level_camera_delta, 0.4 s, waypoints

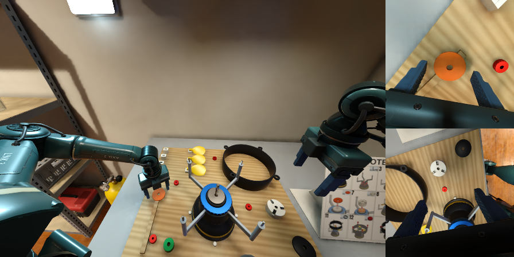R 311 291 222, 0 100 0, -10 0 -99, 82. L -153 535 327, 0 100 0, 89 0 45, 76. Base. Camera 583, 0 54 84, 100 0 0

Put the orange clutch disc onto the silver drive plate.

R500500500 L500515500500500500491 B500500500
